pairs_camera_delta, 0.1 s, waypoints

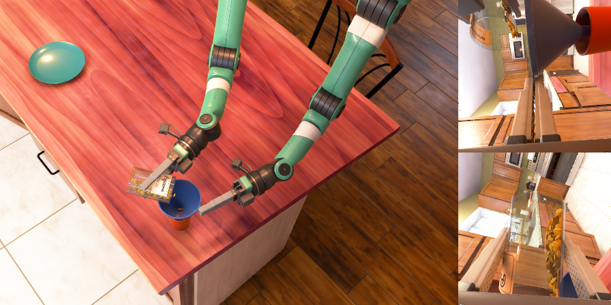R -211 93 1253, -64 67 -38, -17 35 92, 68. L -67 152 1301, -85 42 -31, -6 51 86, 1. Base. Camera 1355, 6 -51 -86

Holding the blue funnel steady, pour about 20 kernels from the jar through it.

R: position x=+6 y=-2 z=-7 rotation rx=+1.4 ry=-5.6 rz=+3.6 grip=-10 | L: position x=+0 y=+0 z=-1 grip=-1 | base forward=+0 left=+0 turn_left=+0.0
